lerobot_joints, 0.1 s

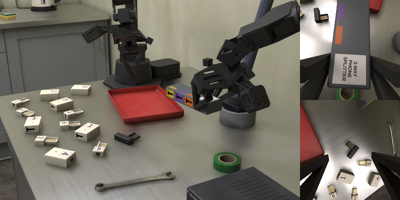R joints 57 4 101 8 60 83, 275 -101 1004, 6 30 -95, 49 83 28, 66. L joints 64 -5 121 22 35 142, 196 89 975, 2 -53 -85, -100 -4 0, 47. Camera 765 736 1312, -51 -79 -36, -84 54 -1
{"right_j1.pos": 56.6, "right_j2.pos": 3.8, "right_j3.pos": 100.7, "right_j4.pos": 7.7, "right_j5.pos": 59.5, "right_j6.pos": 83.3, "right_grip.pos": 100, "left_j1.pos": 64.2, "left_j2.pos": -4.8, "left_j3.pos": 121.4, "left_j4.pos": 21.7, "left_j5.pos": 35.2, "left_j6.pos": 142.0, "left_grip.pos": 72}

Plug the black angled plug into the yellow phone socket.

{"right_j1.pos": 56.6, "right_j2.pos": 5.6, "right_j3.pos": 99.4, "right_j4.pos": 5.6, "right_j5.pos": 60.3, "right_j6.pos": 77.0, "right_grip.pos": 99, "left_j1.pos": 64.2, "left_j2.pos": -4.7, "left_j3.pos": 121.4, "left_j4.pos": 21.7, "left_j5.pos": 35.2, "left_j6.pos": 142.0, "left_grip.pos": 65}
